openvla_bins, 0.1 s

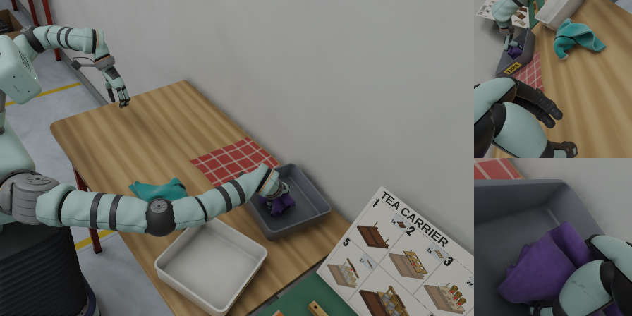R 119 141 1246, -10 72 69, 77 -38 51, 18, tips 12 19 105, 18 49 106, 3 50 106. L -395 -185 1329, -10 73 68, -81 -46 37, 28, tips 13 -19 104, 18 -60 105, 4 -59 105. Base. Camera 1784, 10 -72 -68

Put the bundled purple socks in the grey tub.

128 128 128 128 128 128 12 128 128 128 128 128 128 128 128 128 128 128 128 128 128 128 101 128 131 128 128 126 128 128 126 128 128 128 128
